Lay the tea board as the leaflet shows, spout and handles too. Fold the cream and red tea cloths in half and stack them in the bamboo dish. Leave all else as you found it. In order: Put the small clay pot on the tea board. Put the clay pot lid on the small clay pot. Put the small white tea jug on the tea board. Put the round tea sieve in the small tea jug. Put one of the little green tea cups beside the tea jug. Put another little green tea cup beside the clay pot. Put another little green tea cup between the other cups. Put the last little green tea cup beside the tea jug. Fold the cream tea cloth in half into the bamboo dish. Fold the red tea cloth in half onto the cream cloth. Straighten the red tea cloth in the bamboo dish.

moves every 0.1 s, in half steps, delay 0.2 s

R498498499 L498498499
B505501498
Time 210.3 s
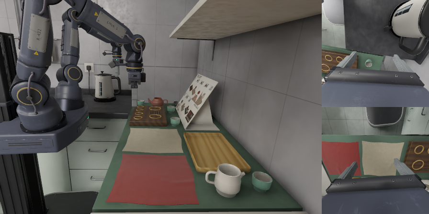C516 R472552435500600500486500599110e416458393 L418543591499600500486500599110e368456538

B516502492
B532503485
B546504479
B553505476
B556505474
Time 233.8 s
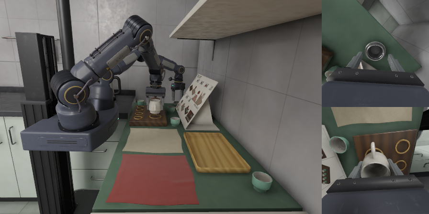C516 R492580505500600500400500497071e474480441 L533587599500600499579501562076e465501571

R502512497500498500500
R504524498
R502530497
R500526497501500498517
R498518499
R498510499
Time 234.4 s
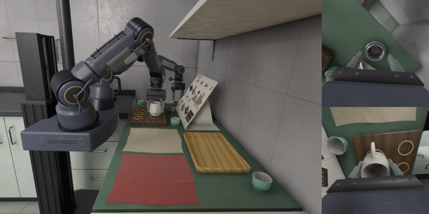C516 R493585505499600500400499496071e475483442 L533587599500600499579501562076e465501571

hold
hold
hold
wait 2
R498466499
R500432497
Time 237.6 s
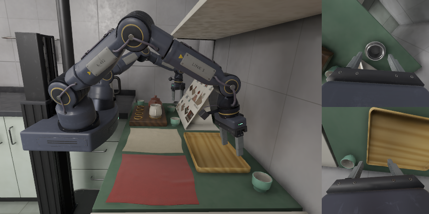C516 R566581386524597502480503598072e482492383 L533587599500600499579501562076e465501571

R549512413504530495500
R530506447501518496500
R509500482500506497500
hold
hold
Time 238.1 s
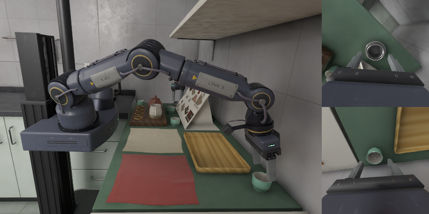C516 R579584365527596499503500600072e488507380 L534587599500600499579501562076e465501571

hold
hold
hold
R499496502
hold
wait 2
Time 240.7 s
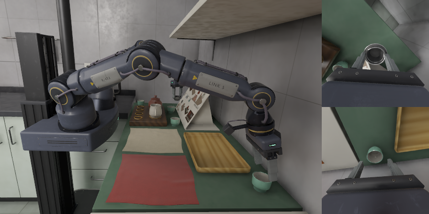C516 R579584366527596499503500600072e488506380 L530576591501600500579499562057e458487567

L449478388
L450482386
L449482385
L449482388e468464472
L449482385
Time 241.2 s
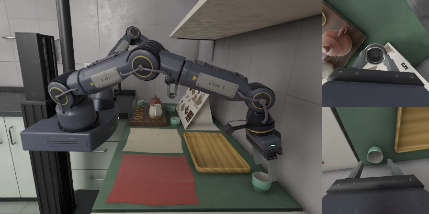C516 R579584366527596499503500600072e488506380 L518570562500600500579499562057e448471557

L449482388
L449482388
L451482389
L450482386
L449482388499500502500
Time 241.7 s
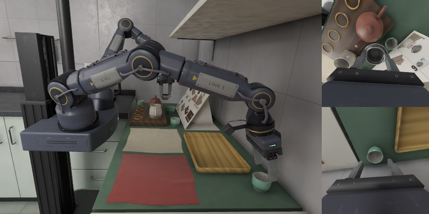C516 R579584366527596499503500600072e488506381 L505566532501600500579499562057e440463549

L451486392
L462502419
L477516448
L487516477
hold
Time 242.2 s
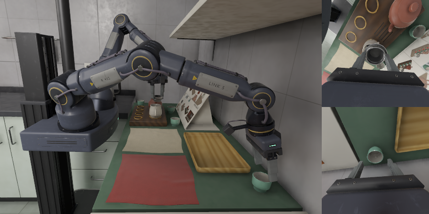C516 R579584366527596499503500600072e488506381 L493564507500600500579500562057e441461544

hold
L499498502
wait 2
L499500502
L499500504
hold
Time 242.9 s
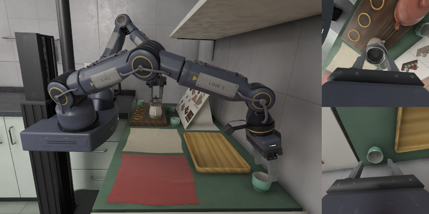C516 R579584366527596499503500600072e488506381 L493565505500600500579500562057e441461543

hold
hold
L497512500
L497526500
L497530500
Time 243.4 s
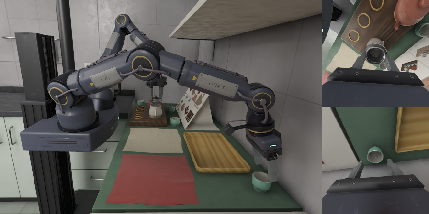C516 R579584366527596499503500600072e488506381 L493566505500600500579500562057e442461544

L497526500500500500515
L499518502
L499510502
hold
L497500500
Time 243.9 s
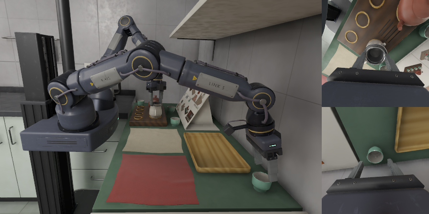C516 R579584366527596499503500600072e488506381 L493572505500600500579500562068e446463543

hold
hold
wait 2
L504478498
L513462493500496500500
L543476481500484500500
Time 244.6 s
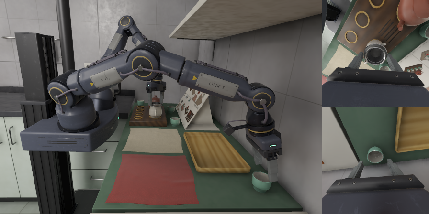C516 R579584366527596499503500600072e488506381 L493571505500600500579500562072e446463543

L572506468500472500500
L588526460500468500500
L589532459500468500500e589546469
L581542462500470500500
L568552470498474499500
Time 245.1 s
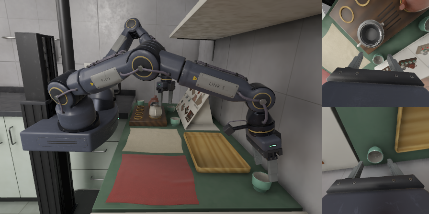C516 R579584366527596499503500600072e488506381 L511572497499600500563500578072e461469537

L543554481500484497500
L519546492
R496498502 L504526498
hold
hold
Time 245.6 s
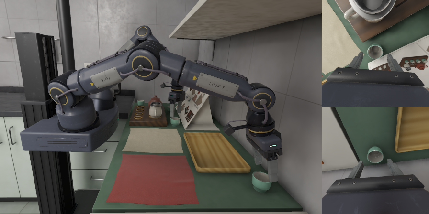C516 R579584366527596499503500600072e488506380 L521584492500600500553500585072e473478532

hold
L499518502
L499538502
L499548502
L499542502500500500471
L499528502
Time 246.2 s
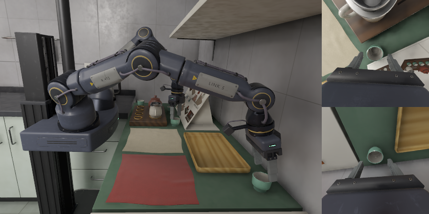C516 R579584366527596499503500600072e488506380 L522589492500600500553500585072e476481531

L499512502
hold
L497500500
hold
hold
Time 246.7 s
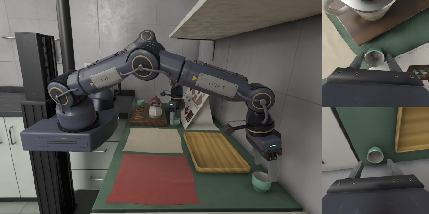C516 R579584366527596499503500600072e488506380 L522595492500600500553500585054e477483530

hold
hold
L496466502
L493432502
L485400506
L472388513
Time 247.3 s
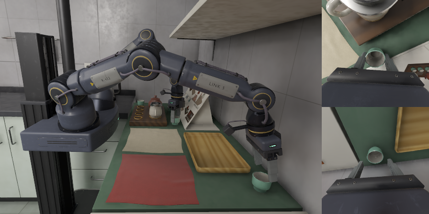C516 R579584366527596499503500600072e488506380 L521588493500600500553500585052e474479531

L450390521500502500500
L429402531500506500500
L409426540499510502500
L396450547500512503500
L389474549502512501500
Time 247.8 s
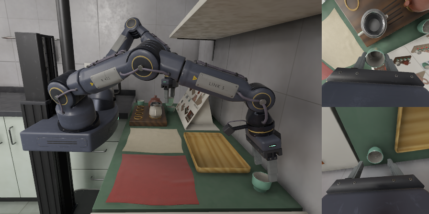C516 R579584366527596499503500600072e488506380 L507562499501600499556500583052e451464539

L383492550500512500500
L383514550499512502500
L390532548500512503500
L405560542502510501500
L428582532
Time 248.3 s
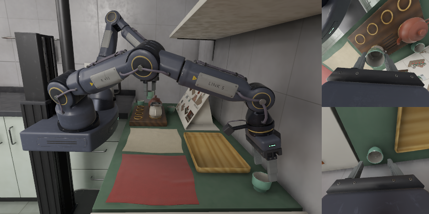C516 R578584366527596499503500600072e488506380 L478562512500600499565500576052e423456543

L455584518
L478568508
L493536502
L497512500
hold
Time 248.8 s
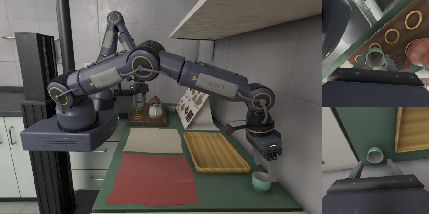C516 R579584366527596499503500600072e488506381 L467580516500600500567500574052e431458545

hold
L500512500
L500524500
L500528500
L499526502500500500514
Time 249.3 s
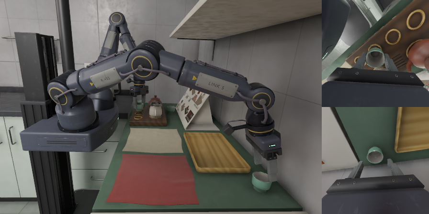C516 R579584366527596499503500600072e488506381 L468583516500600500567500574052e434459545

L497518500e528512507
L497510500
L497504500
hold
hold
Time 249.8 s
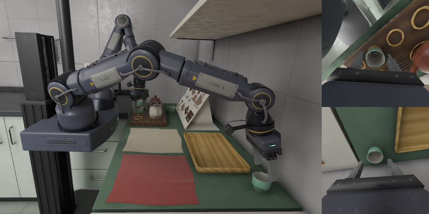C516 R579584366527596499503500600072e488506380 L468587516500600500567500574066e440461545

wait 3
L499470502
L502438504
L511412509
L526402518500498500506
L550416537500492500500
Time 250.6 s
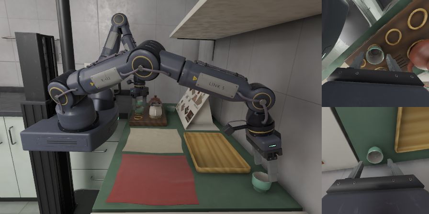C516 R579584366527596499503500600072e488506380 L468579517500600500567500574066e427458545

L573442553500484500500
L587480564499480502500
L593508569500480500500
L590526570500480500500
L592530571501480498500
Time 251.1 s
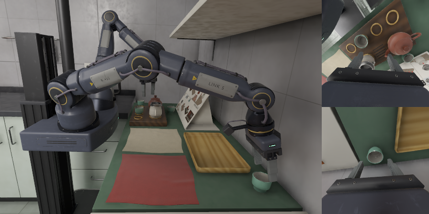C516 R579584366527596499503500600072e488507381 L485564528500600499558501582072e428458546

L592532571501482498500
L592534568501482498500
L585542563501482498500
L573552556501484498500
L548558539501490498500
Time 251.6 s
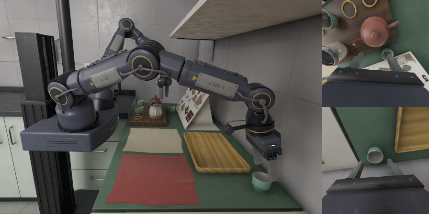C516 R579584366527596499503500600072e488506380 L510573546499600499543501590072e449469553

L522550517
L508532506
hold
hold
hold
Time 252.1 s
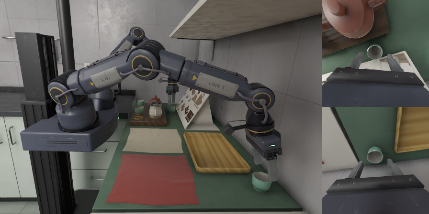C516 R579584366527596499503500600072e488506380 L519584553500600500538500593072e458476555

hold
L497518498500498500500
L495538496
L495546496
L498538499500500500471
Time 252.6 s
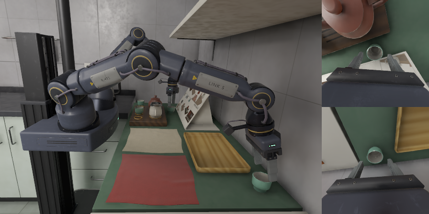C516 R579584366527596499503500600072e488506380 L519588553500600500537500593072e460478555

L500526500
L499514502
hold
hold
hold
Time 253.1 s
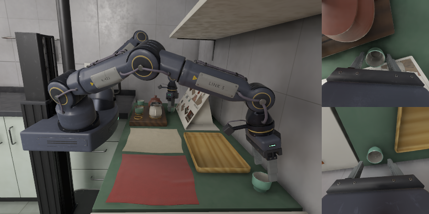C516 R579584366527596499503500600072e488506380 L519595553500600500537500593052e463481556

hold
hold
L498498499498500499490
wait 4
L497468500
L496436502
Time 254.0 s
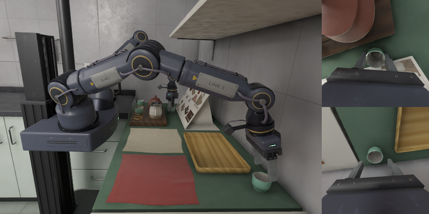C516 R579584366527596499503500600072e488506380 L519595552500600499537501593051e462481556

L493406502
L485394506
L472390513
L456396523
L431424535
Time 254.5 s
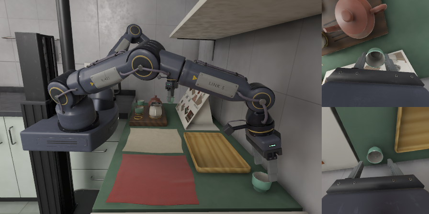C516 R579584366527596499503500600072e488506380 L516572554501600499537500593051e449470554

L411452541
L396488537
L390516525502502501500
L391538505502516501500
L398550487500532500500
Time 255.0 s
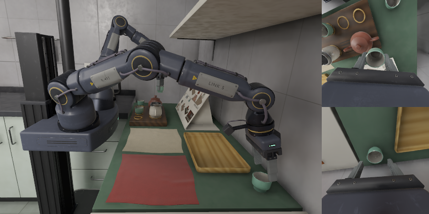C516 R579584366527596499503500600072e488506380 L493562563500600500537500593051e428460550

L404560472500538500500
L412562463500536500500
L430554462500528500500
L448538472500520500500
L471520485500512500500
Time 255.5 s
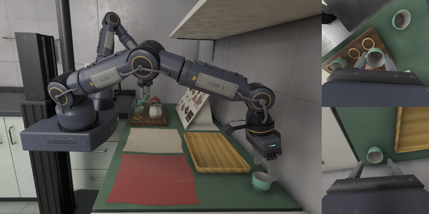C516 R579584366527596499503500600072e488506381 L470577556501600500562500578051e420458548

L489506494
hold
hold
L497512500
L497526500
L497532500
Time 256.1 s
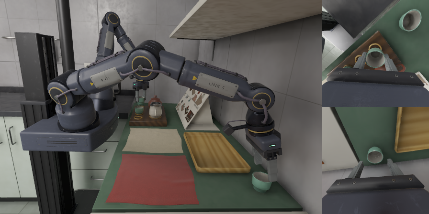C516 R579584366527596499503500600072e488506381 L466580554501600500566500575051e421458548

L498526499500500500515
L498518499
L497510500
hold
hold
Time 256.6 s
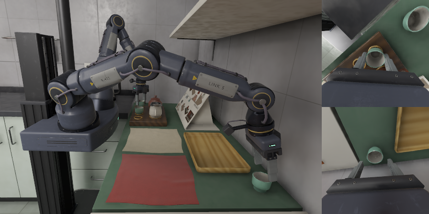C516 R579584366527596499503500600072e488506381 L466587554500600499566500575051e427460552

hold
hold
hold
L497474500
L498450506500500500506
L495440529
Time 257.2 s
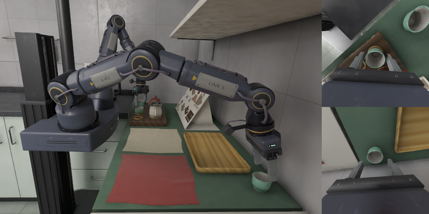C516 R579584366527596499503500600072e488506381 L466586554500600499566500575066e425460551

L493446556
L491478582
L488512598
L486534604
L488534598
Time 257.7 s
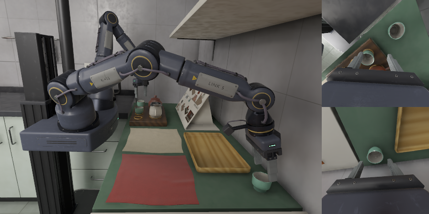C516 R579584366527596499503500600072e488506380 L464577570500600499566501575072e419458548

L491528582
L491520562
L494510533
hold
hold
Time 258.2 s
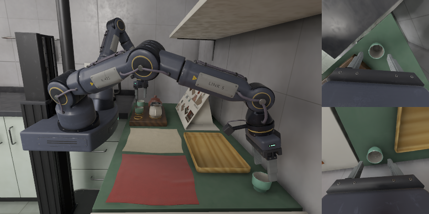C516 R579584366527596499503500600072e488506380 L462584588500600499566501575072e426463557

L498498499
hold
hold
L498520499
L500540497e517520527
L498548499e519524531
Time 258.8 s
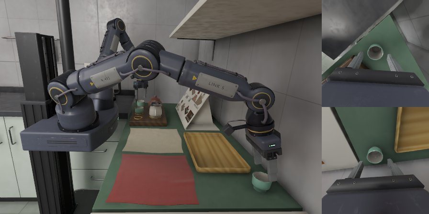C516 R579584366527596499503500600072e488506381 L462584588500600499566500575072e426464558

L500540500500500500471
L498526499
L498512499
L497504500
hold
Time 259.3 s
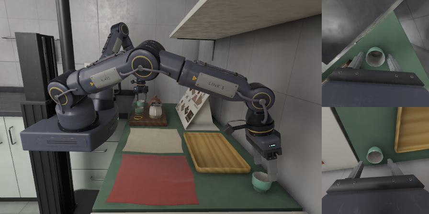C516 R579584366527596499503500600072e488506381 L463594588500600499566501575056e430469563

hold
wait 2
L498474499
L498444493
L500416472
L503408448
